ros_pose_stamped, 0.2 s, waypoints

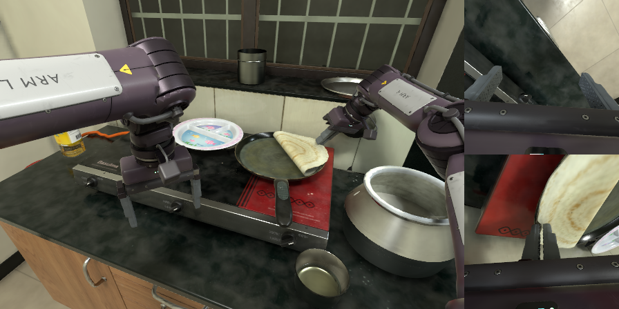R 658 -584 172, 48 26 -84, 3 95 31, 4. L 508 -66 211, 0 0 -100, 0 100 0, 110. Camera 138 -40 554, 77 -35 -53, -41 -91 0
right_pose: {position: {x: 0.6581, y: -0.5843, z: 0.1717}, orientation: {x: 0.053, y: 0.957, z: 0.149, w: 0.242}}
right_gripper: {position: 0.0042}
left_pose: {position: {x: 0.5084, y: -0.0662, z: 0.2111}, orientation: {x: 0.000, y: -1.000, z: -0.001, w: 0.000}}
left_gripper: {position: 0.1100}

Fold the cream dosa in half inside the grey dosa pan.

right_pose: {position: {x: 0.6580, y: -0.5842, z: 0.1717}, orientation: {x: 0.053, y: 0.957, z: 0.148, w: 0.242}}
right_gripper: {position: 0.0158}
left_pose: {position: {x: 0.5084, y: -0.0662, z: 0.2110}, orientation: {x: 0.000, y: -1.000, z: 0.000, w: 0.000}}
